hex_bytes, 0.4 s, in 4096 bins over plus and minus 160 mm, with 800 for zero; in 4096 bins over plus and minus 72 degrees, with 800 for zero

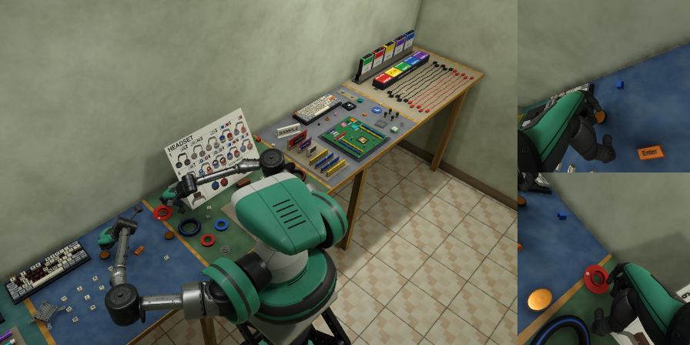R -364 1373 1194, 1 100 0, -86 1 52, 33, tips 16 14 109, 15 80 110, 6 43 75, -10 40 66, -22 39 60. L -560 1374 1004, 0 100 0, 93 0 -37, 30, tips 16 -16 107, 16 -79 108, 6 -44 74, -10 -41 66, -21 -39 60. Base. Camera 1426, 0 70 72, 100 0 0

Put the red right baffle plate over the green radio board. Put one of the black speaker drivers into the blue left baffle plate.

7D3A7B898805804821A908008008008008008008008008008008008008008008006AD6198BB7FF7FF79FB08800800800800800800800800800800800800800800800800800800
